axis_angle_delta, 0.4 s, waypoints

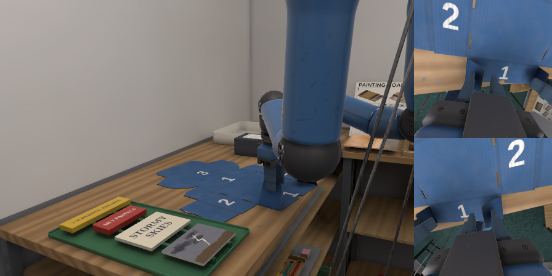R 387 -228 63, 5 18 -98, 11 -98 -18, 36. L 367 -68 63, 10 -17 -98, 10 -98 18, 36. Base. Camera -187 681 394, 72 -66 -21, -68 -74 -3

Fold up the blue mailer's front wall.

right position: -0.1 2.1 -3.4; rotation: 0.64 0.76 0.10 6.1
left position: 0.4 -2.1 -3.4; rotation: -0.79 0.60 -0.13 6.3
base: 0.0 0.0 0.0
